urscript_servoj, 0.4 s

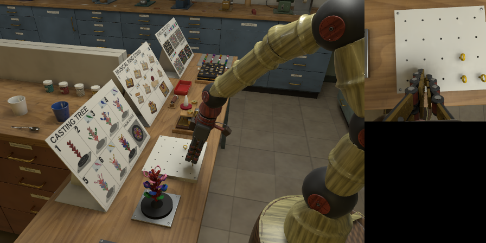R joints 33 -11 36 113 14 31 -44, 433 -215 899, 24 0 -97, -1 -100 0, 3. Torso joints 111. Base. Camera 281 589 1594, 19 -81 -55, -97 -23 0
servoj([0.5701, -0.2004, 0.6305, 1.9737, 0.2516, 0.5392, -0.7644])
rq_move(250)
set_torso([0.111])
set_base([0.000, 0.000, 0.0000])

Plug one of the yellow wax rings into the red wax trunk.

servoj([0.5538, -0.3123, 0.5497, 2.0134, 0.3404, 0.6655, -0.6196])
rq_move(255)
set_base([0.000, 0.000, -0.0001])
